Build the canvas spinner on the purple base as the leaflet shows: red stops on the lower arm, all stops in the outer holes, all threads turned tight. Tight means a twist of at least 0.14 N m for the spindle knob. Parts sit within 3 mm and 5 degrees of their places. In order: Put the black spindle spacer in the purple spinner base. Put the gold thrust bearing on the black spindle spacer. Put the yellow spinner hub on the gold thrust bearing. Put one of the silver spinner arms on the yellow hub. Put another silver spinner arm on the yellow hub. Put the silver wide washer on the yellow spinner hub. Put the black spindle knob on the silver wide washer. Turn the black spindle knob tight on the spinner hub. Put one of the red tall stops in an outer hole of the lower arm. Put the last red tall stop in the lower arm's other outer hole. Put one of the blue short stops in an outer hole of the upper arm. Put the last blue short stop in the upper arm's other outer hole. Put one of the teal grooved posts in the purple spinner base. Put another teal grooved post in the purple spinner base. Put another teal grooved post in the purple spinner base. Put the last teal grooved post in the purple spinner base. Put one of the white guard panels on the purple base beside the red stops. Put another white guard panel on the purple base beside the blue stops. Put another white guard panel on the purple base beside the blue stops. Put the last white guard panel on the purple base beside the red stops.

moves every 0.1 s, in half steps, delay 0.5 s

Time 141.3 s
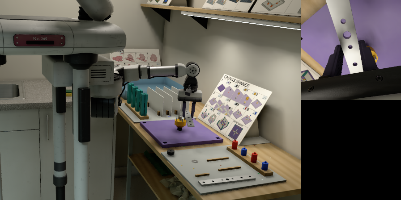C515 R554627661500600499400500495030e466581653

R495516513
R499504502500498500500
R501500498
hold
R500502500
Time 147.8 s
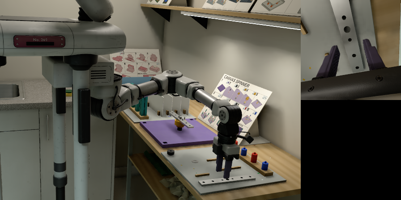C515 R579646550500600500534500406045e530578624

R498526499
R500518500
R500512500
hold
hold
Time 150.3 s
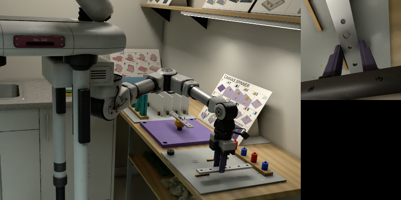C515 R576644560500600500535500406030e523576631

R470482600
R471480602
R471480602
R472480600e430502513
R472480600502498501500e434504510
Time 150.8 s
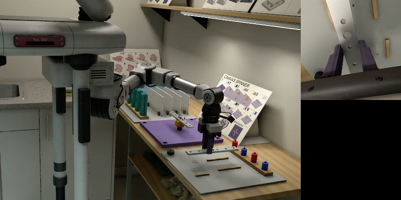C515 R569639585500600500534500406030e500575645

R469480601
R471480602
R472480600
R472482600
R470482600
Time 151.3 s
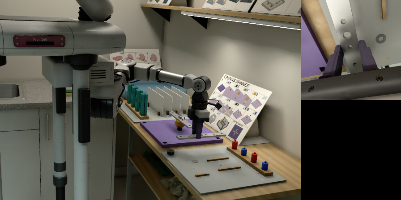C515 R560634614500600499535499406030e478574651

R469480601500498500500
R471480602
R472480600
R474484592
R482500565
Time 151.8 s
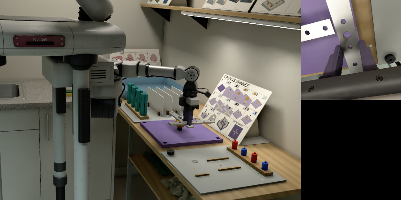C515 R552629639500600499536499407030e463574652

R491518534
R496516512
R499506502
hold
hold
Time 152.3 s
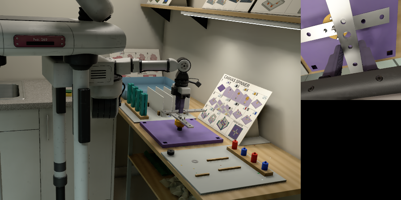C515 R544623668500600499537499407030e456573652

R502506496500492500500
R502512496500484500500
R502514496500482500500
R503514495503484499500
R502520496503490499500
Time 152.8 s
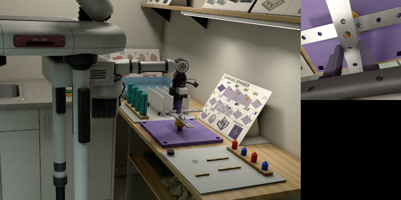C515 R542626673500600499537499407030e456575652

R499524497500496500500
R498516499
R500508500
R500506500
R500510500
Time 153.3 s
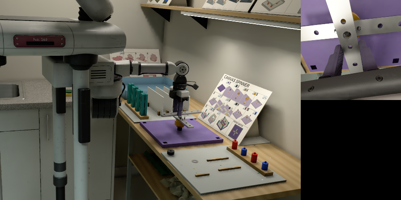C515 R543630672500600500548500412030e456575652

R500512500
R500514500
hold
hold
R502504501
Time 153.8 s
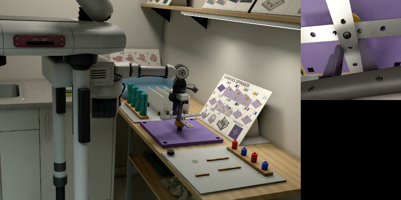C515 R542633672500600500549500413030e455577652

R502494501
R500492500500504500500
R499494502500508500500
R498496504500512500500
R498498504500516500500
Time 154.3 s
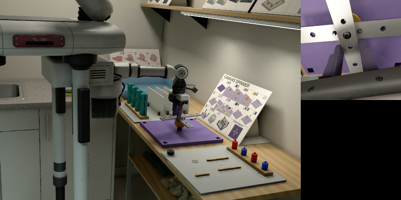C515 R542633672500600500549500413030e455577652

R499500502500516500500e497510501
R499500502500510500500
R499500502500504500500
R500498500
hold
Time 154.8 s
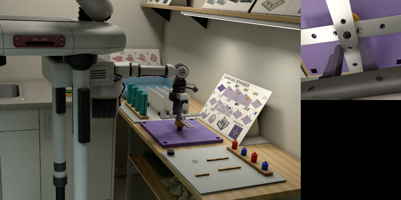C515 R542633672500600500543500410030e455577652

hold
R500502500
R500506500
R500508500
R500508500500502500500
R500508500
R500508500
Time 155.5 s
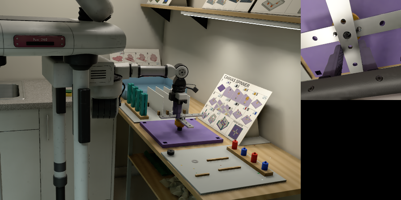C515 R542633673500600500537500407030e455578652

R500506500
hold
hold
R500500500500500500512
hold
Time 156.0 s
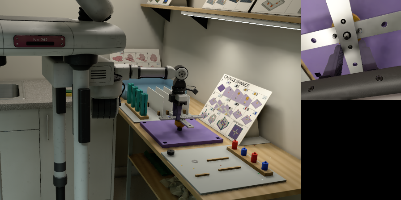C515 R542635673499600500536500407030e455579652

hold
hold
hold
hold
R500476496
R503454486
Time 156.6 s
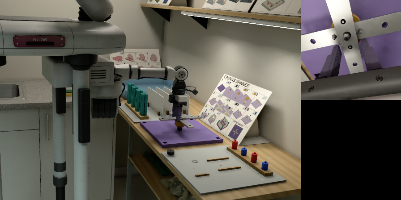C515 R542635673500600500536500407042e455580652

R508454455500500500503
R515470424
R518488406
R519502399
R520508398
R519508399
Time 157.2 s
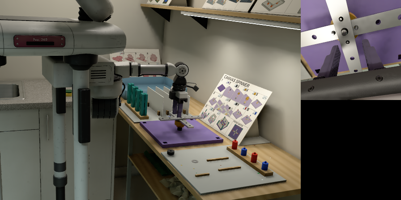C515 R543629670500600500536500407042e455577652

R519506399
R519506399
R519506399
R519508399
R519508399
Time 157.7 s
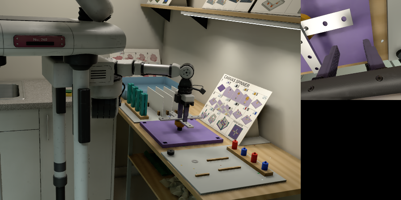C515 R548628645499600500536500407045e458573652

R519508399e562498494
R519512399e567504493
R519520404
R516544423
R511564445
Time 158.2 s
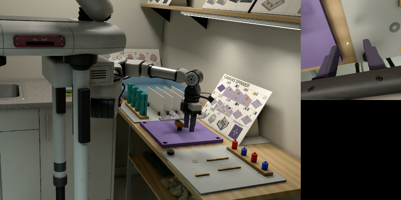C515 R553630617499600500536501407045e469571651

R505564469498500499500
R501548489
R500524500
hold
hold
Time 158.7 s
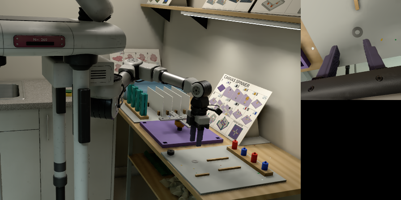C515 R558635595499600501536501407045e487572649

R500500500
hold
R500512500
R502532501
R504540502
R501530503
R500516500
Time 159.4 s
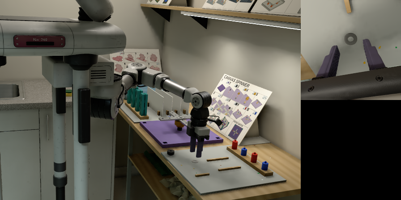C515 R558646591499600500537500407045e491577649

R500510500
R500506500
hold
R500502500500500500460
R500502500500500500460
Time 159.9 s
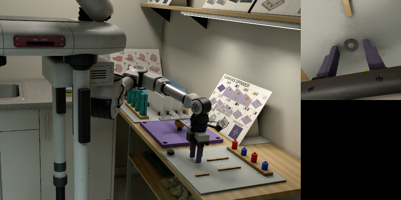C515 R559652591499600500537500407045e492580649

R500502500500500500460
hold
hold
R500502500500500500470
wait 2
R498476508
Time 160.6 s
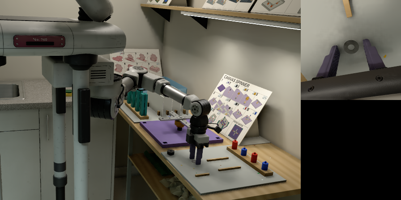C515 R559654591500600500537500407045e492581649

R497452523
R492448557
R490460587
R488466604
R487468606e432496509
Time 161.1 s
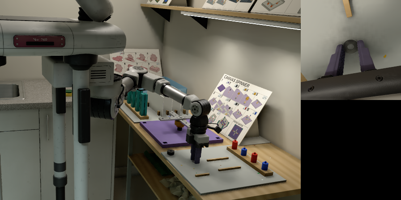C515 R559654591500600500537500407025e492581649

R487470606
R488470604
R490470605
R487470606
R487470606
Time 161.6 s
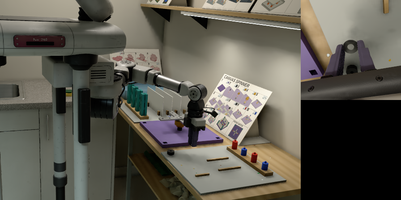C515 R556641611500600499536500407025e478575651

R487470606
R487470606
R488470604
R488470604
R489474598
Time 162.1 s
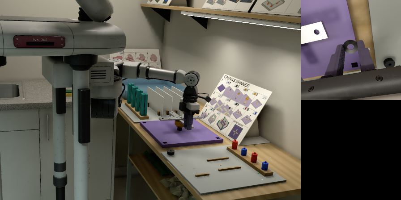C515 R552633640500600499536499407025e465574652

R493494569
R496514537
R499514515
R500506504
hold
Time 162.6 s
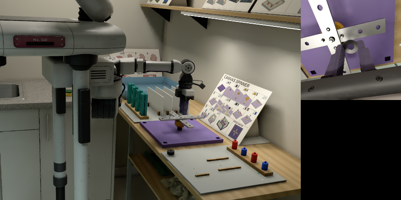C515 R549626665500600499536499407025e461572652

hold
R500514496
R500526496
R499530497
R500528500
R500520500
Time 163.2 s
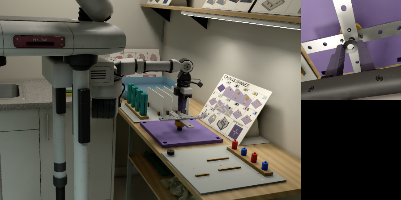C515 R548626676500600499536499407025e462573652

R500512500
hold
hold
hold
R500500500500500500515
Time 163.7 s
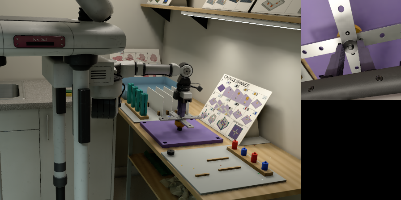C515 R548631675500600499536499407025e461575652

hold
hold
hold
hold
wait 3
R499474493500494500500
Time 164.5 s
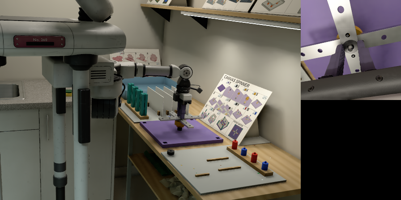C515 R548634675500600499536499407025e461576652

R497452480500486500507
R490462450500480500500e480484496
R483490416500474500500e471488496
R479512398500474500500e466492496
R479520394500476500500e471496496
R479524394500476500500
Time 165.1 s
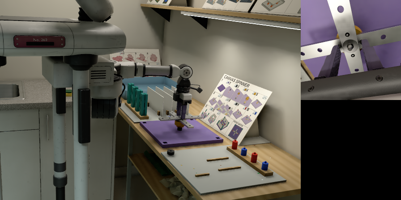C515 R548632675500600499538499408040e461575652

R478526396499476502500
R479526394497476501500
R479526394498476499500
R478526396498476499500
R478526396500476500500
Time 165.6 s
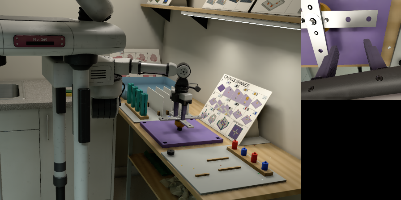C515 R544629656500600500555500417047e454572651

R478526396500476500500
R482526402497478501500
R485530433497484501500
R493530467500490500500
R498520487
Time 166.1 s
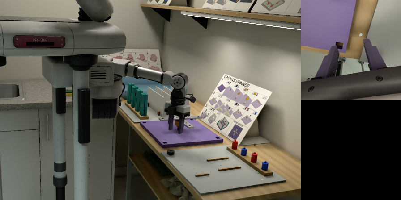C515 R539635628500600500572500431047e452570650

hold
hold
R500500500
R500502500
R499510502497496501500
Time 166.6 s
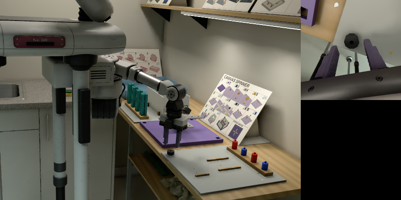C515 R534644604500600501584501446047e459570651

R498520504
R499530502
R500534500500498500460
R500526500500498500460
R500514500501500498460
R500504500
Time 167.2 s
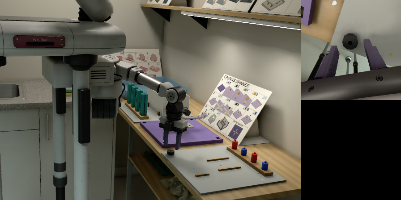C515 R534646604499600500585500448047e459571651

R500500500500500500460
R500500500500500500470
hold
hold
hold
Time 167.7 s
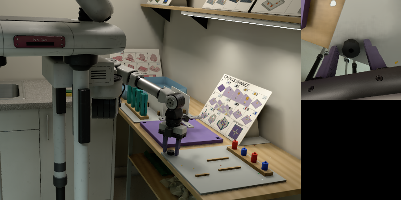C515 R534652604499600499586500449047e460574652

hold
R503474508500492500500
R504450522500482500500
R510446553499472502500e472480494
R517456584499466502500e469488495
R521464602500464500500e472488494
R522466604502464501500e482488495
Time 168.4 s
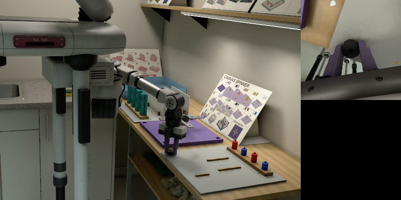C515 R534653604500600500586500449029e460574652

R521464602502464501500
R523464603500464500500
R522466604500464500500
R522466604503464499500
R520466603503464499500
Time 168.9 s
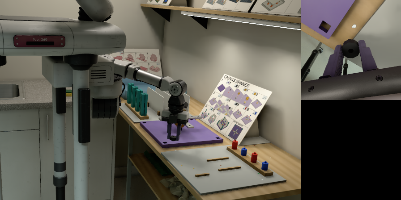C515 R537640621500600499596500472029e453569650

R523466603502464501500
R523466603502466501500
R519470596502468501500
R514490568501474498500
R508512536501482498500
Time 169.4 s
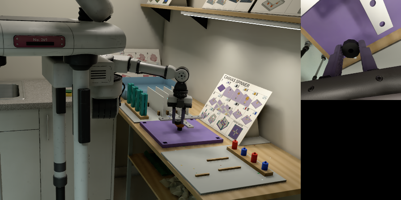C515 R543631649500600498600500506029e453566650

R504516514
R501506503502498501500
R500500500
hold
R500502500
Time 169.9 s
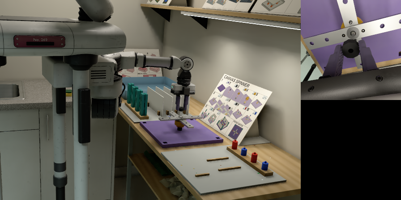C515 R548623673500600498593501536029e461565650

R501512498
R501522498
R502520501
R502514501
R500510500
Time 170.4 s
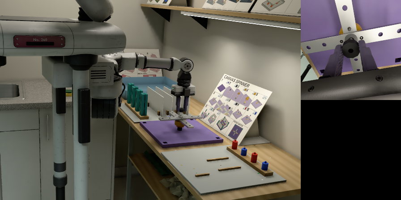C515 R548625675500600499592500539029e462565650

R498510499
R500508500
R500504500498500499500
hold
hold
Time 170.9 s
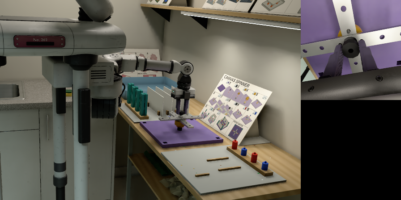C515 R548629675500600499592500539029e462567651

R500502500500542500500
R500502500500586500500
R500502500500602500500
R500502500501604498500
R500502500501604498500
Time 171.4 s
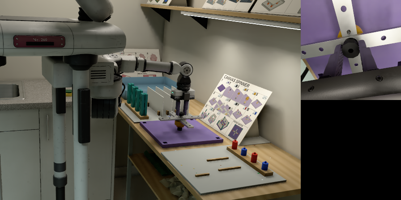C515 R548630675500600499592500539029e462568651

R500502500500604500500
R503502499500604500500
R503502499500606500500e498524504
R503502499500606500500
R500502500500604500500
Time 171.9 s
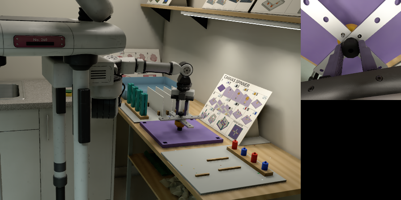C515 R548630675500600499596499472029e462571651

R500502500500604500500
R503502499500604500500
R503502499500604500500
R503502499501604498500
R503502499501604498500
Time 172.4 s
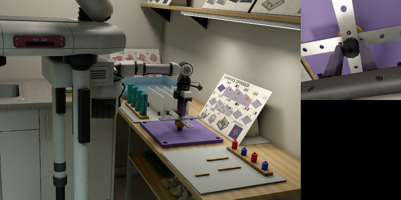C515 R548630675500600499531499405029e462575652

R503502499500604500500
R503502499500604500500
R503502499501604498500
R501502498499604497500
R501500498500604500500
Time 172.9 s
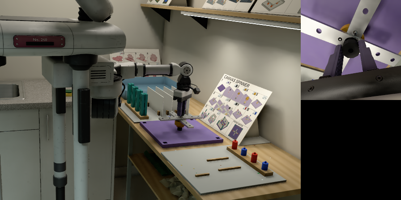C515 R548631675500600499448499415029e462578653

R503500499501604498500
R503500499499604497500
R503500499501604498500
R501500498501596498500
R501500498498560499500
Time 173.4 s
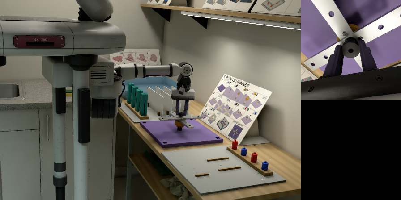C515 R548631675500600499400500504029e462580653

R501500498498522499500
hold
hold
R501500498499500497513
hold
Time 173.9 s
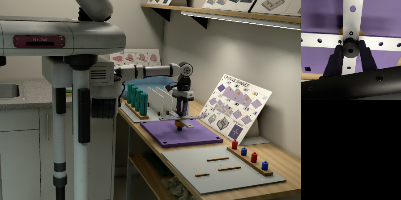C515 R548631675500600499445500583029e462581653

hold
hold
R500500500500500500500
hold
R501500503500492500500
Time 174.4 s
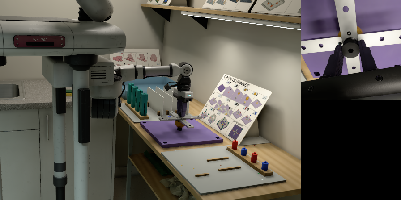C515 R548631675500600499454501589029e462581653

R499500502500454500500e502506501
R500500500500414500500
R501500498500396500500
R500500500500392500500
R500500500498392499500
R500500500498392499500
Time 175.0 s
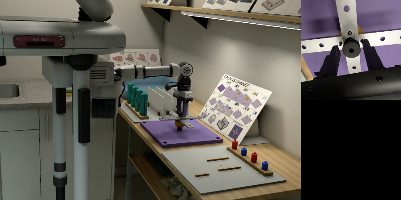C515 R548631675500600499453501588042e462581653

R500500500500392500500
R500500500499392502500
R500500500500392500500
R500500500500392500500
R500500500500392500500
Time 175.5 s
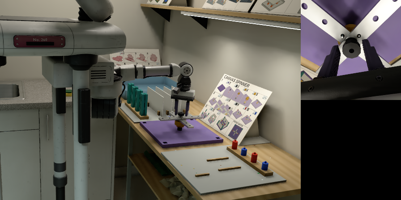C515 R548631675501600499401501516042e462581653

R500500500500392500500
R500500500500392500500
R500500500498392499500
R500500500498392499500
R499500502500392500500
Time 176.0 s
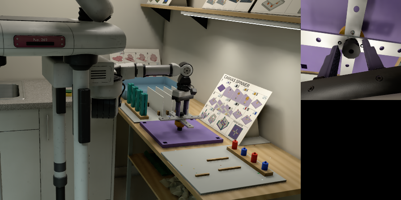C515 R548631675500600499434500425042e462578653

R500500500499392502500
R500500500499392502500
R500500500500392500500
R500500500500392500500
R500500500500392500500
